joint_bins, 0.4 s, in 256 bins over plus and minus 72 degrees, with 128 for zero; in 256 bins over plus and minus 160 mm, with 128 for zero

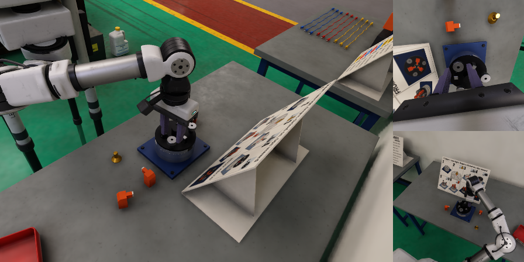R joints 40 115 -76 93 -64 101 136, 721 101 969, 1 0 -100, -98 -21 -1, 38. Torso joints 466. Base. Camera 1065 -232 1467, -44 55 -71, 70 70 12

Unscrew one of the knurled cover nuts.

129 127 124 132 128 123 147 88 128 128 128 128
